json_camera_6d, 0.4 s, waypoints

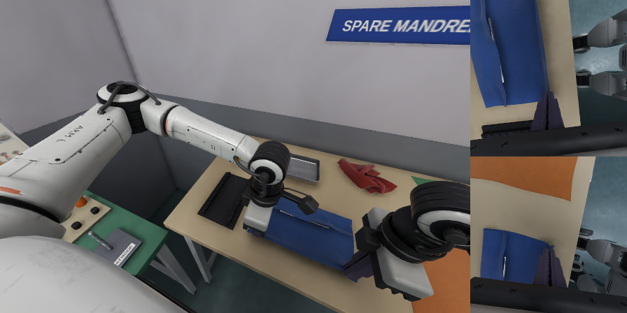R 273 268 367, 1 77 64, -39 59 -70, 2. L 63 209 441, 1 77 64, -39 59 -71, 2. Base. Head 25 40. Camera 1331, 0 -77 -64
{"right": {"position": [0.273, 0.268, 0.367], "rotation": [0.920, 0.249, -0.304, -0.392, 0.594, -0.702], "gripper": 0.002}, "left": {"position": [0.063, 0.209, 0.441], "rotation": [0.919, 0.248, -0.306, -0.394, 0.590, -0.705], "gripper": 0.002}, "base": [0.000, 0.000, 0.000], "head": [0.436, 0.697]}

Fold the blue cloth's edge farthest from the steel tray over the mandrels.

{"right": {"position": [0.283, 0.221, 0.354], "rotation": [0.920, 0.245, -0.307, -0.393, 0.593, -0.703], "gripper": 0.004}, "left": {"position": [0.072, 0.162, 0.429], "rotation": [0.919, 0.253, -0.301, -0.393, 0.588, -0.707], "gripper": 0.003}, "base": [0.000, 0.000, 0.000], "head": [0.435, 0.697]}
